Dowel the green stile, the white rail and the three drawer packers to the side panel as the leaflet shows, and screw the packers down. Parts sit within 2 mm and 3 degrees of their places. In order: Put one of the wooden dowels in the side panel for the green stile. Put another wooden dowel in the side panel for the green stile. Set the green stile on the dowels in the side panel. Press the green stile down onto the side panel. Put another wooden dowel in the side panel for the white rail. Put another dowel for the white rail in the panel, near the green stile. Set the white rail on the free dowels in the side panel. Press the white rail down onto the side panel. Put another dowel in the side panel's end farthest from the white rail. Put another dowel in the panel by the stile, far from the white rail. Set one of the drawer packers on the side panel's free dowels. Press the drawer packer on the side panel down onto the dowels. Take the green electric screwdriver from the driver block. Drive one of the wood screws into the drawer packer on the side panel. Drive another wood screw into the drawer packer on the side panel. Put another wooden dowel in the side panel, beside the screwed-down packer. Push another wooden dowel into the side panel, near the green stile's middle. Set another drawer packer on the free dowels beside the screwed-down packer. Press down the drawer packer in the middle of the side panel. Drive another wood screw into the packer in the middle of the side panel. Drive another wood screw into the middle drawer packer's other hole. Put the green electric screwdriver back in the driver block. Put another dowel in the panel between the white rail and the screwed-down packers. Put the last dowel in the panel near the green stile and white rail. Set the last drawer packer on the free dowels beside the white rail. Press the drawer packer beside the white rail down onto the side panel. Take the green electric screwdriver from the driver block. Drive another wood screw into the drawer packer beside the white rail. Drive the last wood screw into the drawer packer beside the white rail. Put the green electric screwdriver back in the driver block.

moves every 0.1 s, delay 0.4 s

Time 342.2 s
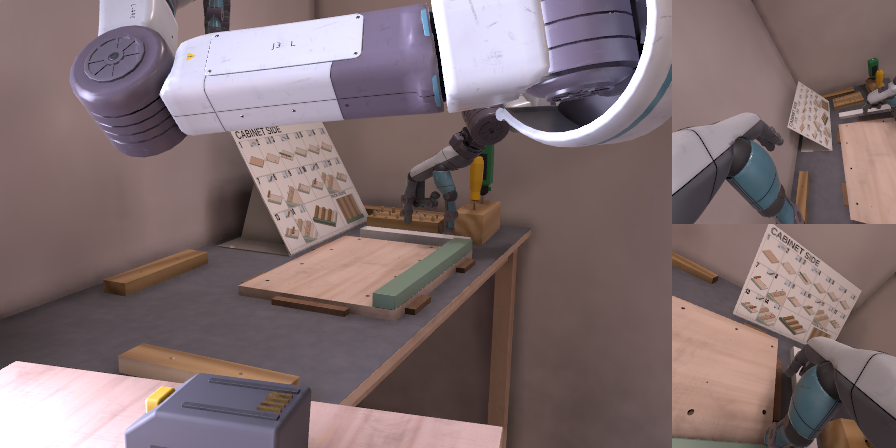C512 R552585651500600500430500572057t521507653i522614655m508555593e685501625 L451488578500600500511500401119t521514652i530370654m506370654e446511470

R493497558502528500500t501506492i503491484e459501507
R494499557502528499500t500507498i502492490e458504505
R495503549502524499500t500509499i502491495e459506504
R496509535502518499500t500508499i501490499e468507501
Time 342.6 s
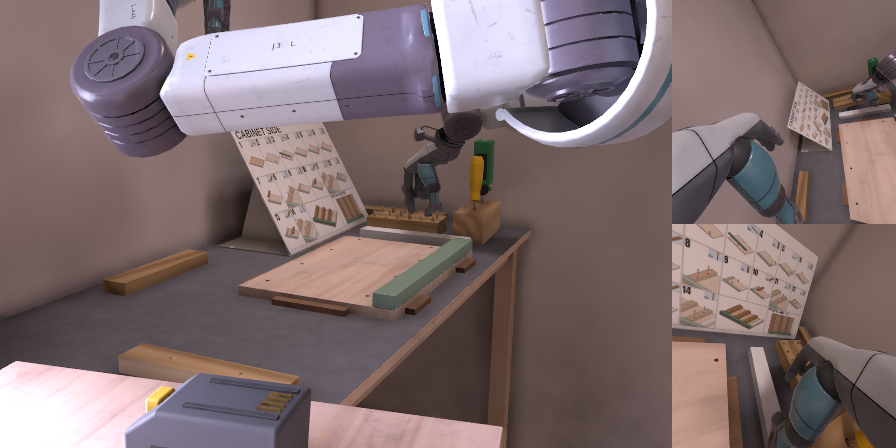C512 R550584674500600499464501593035t524522638i522599648m508555593e674503628 L452488578500600500511500401119t521514652i530370654m506370654e446511470

R499516519502510500500i501490500e478509501
R499513508502504500500t500503500i500495500
R501509502t500505500i500495500
R500505500t500497500i500497499m500500499
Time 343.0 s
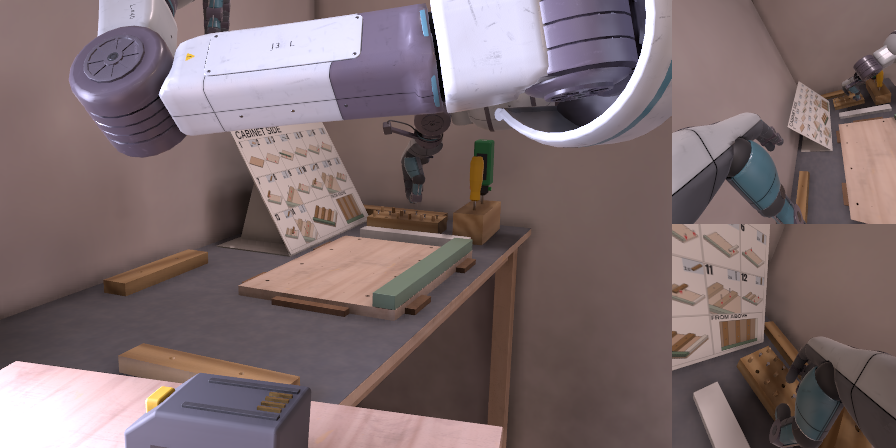C512 R548584696500600500500500600020t524531634i525587635m508555593e657504630 L451488578500600500511500401119t521514652i530370654m506370654e446511470

Rt501504498i502491497m500500497
R499500500500500500500t500499500i500499500m500499500
R500500500t500503500m500500501
Rt500503501
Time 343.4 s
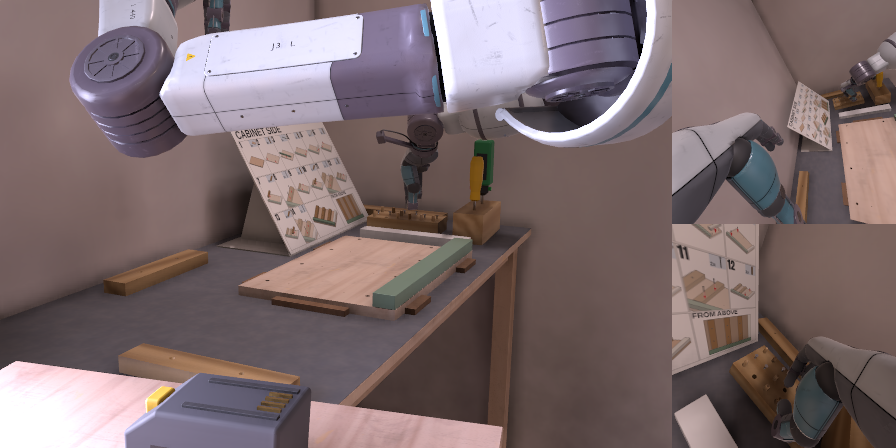C512 R548589699500600501506499600010t524537633i526579635m508555593e652507630 L451488578500600500511500401119t521514652i530370654m506370654e446511470

Rt501505498i501495498m500500498
Rt500501500i500500501m500499500
R500499499t500500501i500501501m500500501
hold
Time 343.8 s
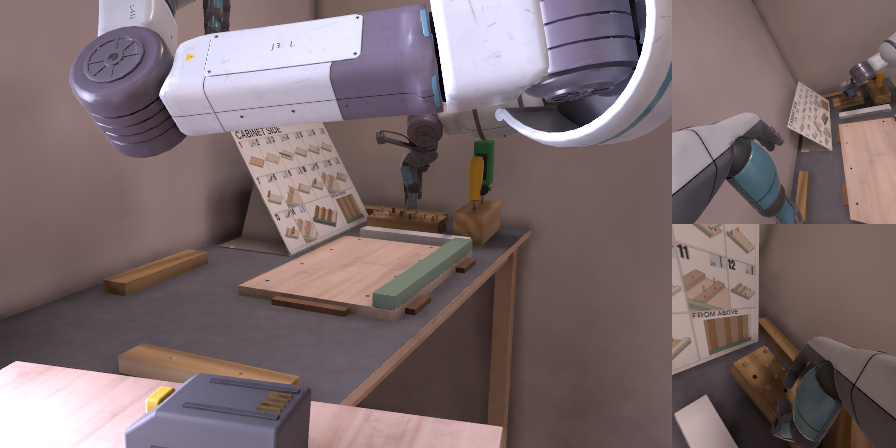C512 R548589699500600501506499600008t524537633i526576635m508554593e652507630 L451488578500600500511500401119t521514652i530370654m506370654e446511470

hold
hold
R501506500
R501511499
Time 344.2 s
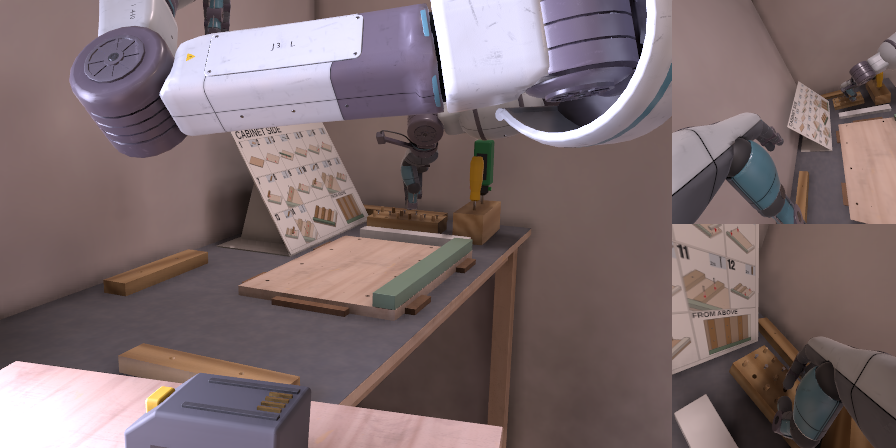C512 R548589699500600501506499600005t525540633i527576635m508554593e652507630 L451488578500600500511500401119t521514652i530370654m506370654e446511470

R501513499
R500510500
R500506500
R500503500
hold
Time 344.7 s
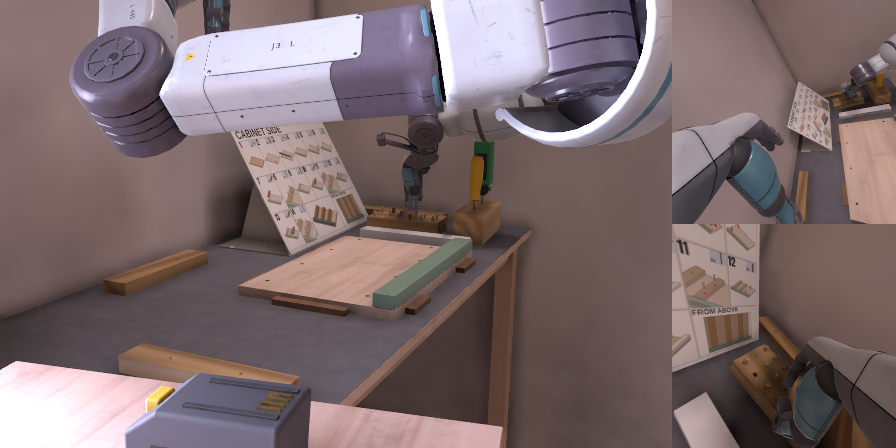C512 R548591699500600501506499600006t525540634i527576636m508554593e652508630 L451488578500600500511500401119t521514652i530370654m506370654e446511470

hold
Rt499502500i500498500
Rt499506500i500495500
hold
Ri500495500
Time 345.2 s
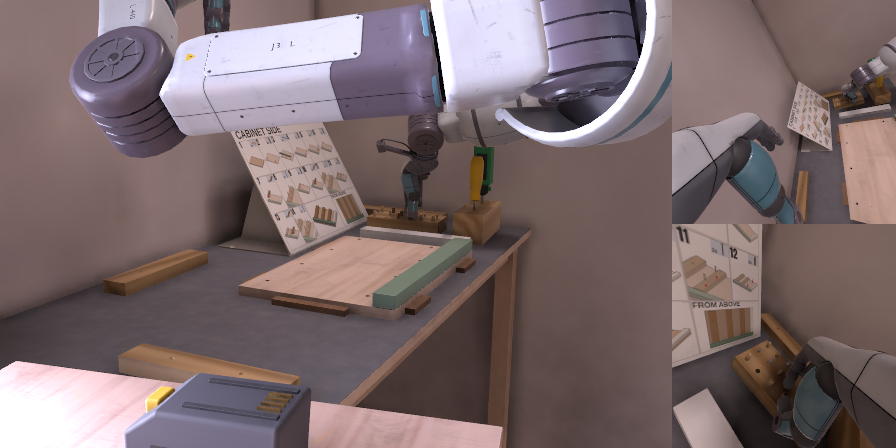C512 R548594699500600501506499600006t525540634i527576636m508554593e651509629 L451488578500600500511500401119t521514652i530370654m506370654e446511470

Rt501503500i501495500
Rt501503500i501495500
Rt500504500i500495500
Rt500500499i500499499m500500499
Rt500502497i500497497m500500496
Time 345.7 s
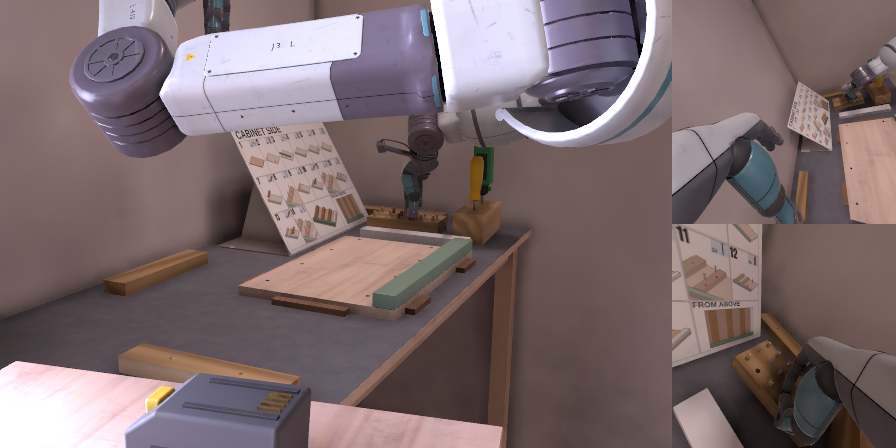C512 R548594699500600501506499600000t524545634i527571636m508554593e651509629 L451488578500600500511500401119t521514652i530370654m506370654e446511470

Ri501497497
Rt501504498m500500496
Rm500500496
Ri500497499m500500496
